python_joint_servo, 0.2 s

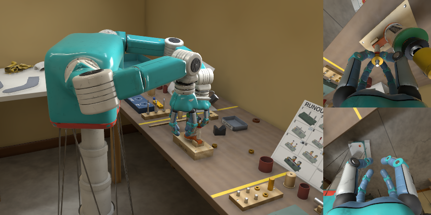R joints 60 95 -46 122 -75 93 3, 352 -389 321, 0 1 -100, -74 -67 -1, 28, tips 0 -21 123, 21 0 123, 0 21 123, -21 0 123. L joints 84 23 -83 79 -92 79 -166, 469 30 153, 0 0 -100, -52 85 0, 20, tips 0 17 123, 16 0 123, 0 -17 123, -18 0 123. Torso joints 538. Base. Camera 257 -1311 771, 3 93 -38, 100 -2 3
right.servo_j([1.055, 1.650, -0.805, 2.129, -1.305, 1.625, 0.048])
right.gripper.move(0.028)
right.move_thumb(0.000, -0.021, 0.123)
right.move_index(0.021, 0.000, 0.123)
right.move_middle(0.000, 0.021, 0.123)
right.move_ring(-0.021, 0.000, 0.123)
left.servo_j([1.467, 0.405, -1.448, 1.378, -1.610, 1.374, -2.904])
left.gripper.move(0.020)
left.move_thumb(0.000, 0.017, 0.123)
left.move_index(0.016, 0.000, 0.123)
left.move_middle(0.000, -0.017, 0.123)
left.move_ring(-0.018, 0.000, 0.123)
torso.move(0.538)
base.move(0.000, 0.000, 0.000)

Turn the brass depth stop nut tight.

right.move_ring(-0.021, 0.000, 0.124)
left.servo_j([1.470, 0.402, -1.445, 1.373, -1.607, 1.377, -2.880])
left.gripper.move(0.005)
left.move_thumb(0.000, 0.006, 0.117)
left.move_index(-0.001, -0.001, 0.114)
left.move_middle(-0.001, 0.000, 0.114)
left.move_ring(-0.001, -0.001, 0.114)
